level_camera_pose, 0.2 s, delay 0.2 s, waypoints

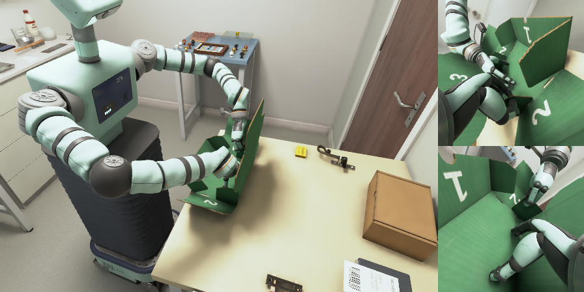R 52 664 620, 2 100 2, 51 -3 86, 81, tips 12 -9 102, 18 89 104, 3 90 105. L 89 628 742, 29 96 -8, 25 0 97, 0, tips 14 -33 90, 16 -44 91, 6 -37 53. Base. Camera 677, 1 63 77, 100 -1 0
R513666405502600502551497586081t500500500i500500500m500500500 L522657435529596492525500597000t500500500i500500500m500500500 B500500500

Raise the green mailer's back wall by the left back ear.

R513670405500600500551500586072t501504500m500495503 L522661435526596493525500597000t503484489i504516488 B500501500
